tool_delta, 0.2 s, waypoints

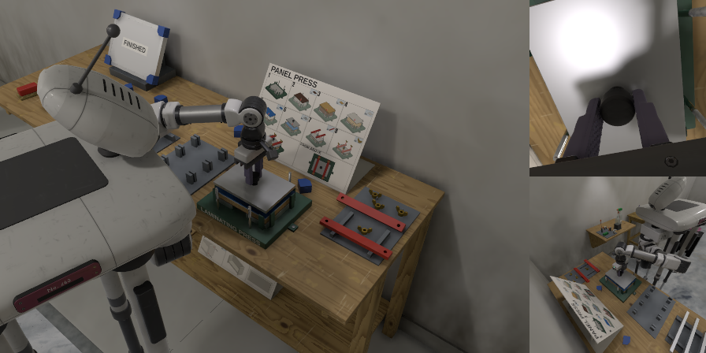R -37 914 1080, -1 100 1, -63 0 -78, 31. Base. Camera 1029, 0 65 76, 100 1 0

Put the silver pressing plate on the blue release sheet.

R500501508500500500491
